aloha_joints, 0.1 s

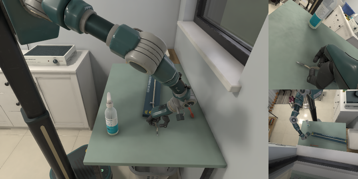R joints 52 58 -104 55 131 -71 -149, 345 -415 15, -1 1 -100, -59 81 1, 8, tips 17 30 106, 18 64 108, 6 43 75, -10 40 66, -22 39 59. Torso joints 895. Base. Camera -97 -766 638, 52 62 -58, 76 -64 -1
[0.911, 1.019, -1.823, 0.955, 2.282, -1.233, -2.609, 0.09, 0.017, 0.030, 0.106, 0.018, 0.064, 0.108, 0.006, 0.043, 0.075, -0.010, 0.040, 0.066, -0.022, 0.039, 0.059, 0.895, 0.000, 0.000, 0.000]

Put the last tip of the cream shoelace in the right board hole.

[0.879, 0.983, -1.811, 0.899, 2.292, -1.231, -2.635, 0.08, 0.017, 0.030, 0.106, 0.017, 0.064, 0.108, 0.006, 0.043, 0.075, -0.010, 0.040, 0.066, -0.021, 0.039, 0.059, 0.895, 0.000, 0.000, 0.000]
